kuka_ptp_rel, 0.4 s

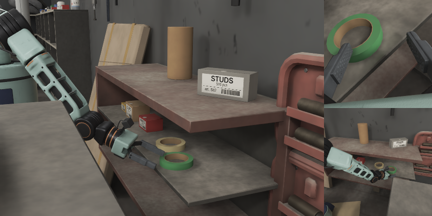R joints -11 90 30 66 134 30 -2, 708 462 29, 55 75 -38, 79 -61 -6, 80. Torso joints 28. Camera 1626 112 428, -90 36 -24, 37 93 0

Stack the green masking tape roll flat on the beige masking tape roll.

PTP_REL {A1 -3.26, A2 3.61, A3 1.00, A4 -9.72, A5 -4.70, A6 -2.60, A7 3.96}
GRIP(47.6)
